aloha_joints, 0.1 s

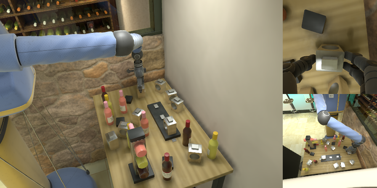R joints 82 -2 -112 67 -67 0 89, 793 178 82, 0 -1 -100, 31 95 0, 65, tips 0 -45 177, 15 43 178, -15 43 178. Torso joints 918. Base. Camera 464 -1070 1010, 20 77 -61, 95 -31 -8
[1.427, -0.040, -1.950, 1.171, -1.175, 0.000, 1.558, 0.43, 0.000, -0.045, 0.177, 0.015, 0.043, 0.178, -0.015, 0.043, 0.178, 0.918, 0.000, 0.000, 0.000]

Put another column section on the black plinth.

[1.427, -0.039, -1.951, 1.172, -1.175, -0.001, 1.558, 0.31, 0.000, -0.023, 0.171, 0.015, 0.026, 0.175, -0.015, 0.026, 0.175, 0.918, 0.000, 0.000, 0.000]
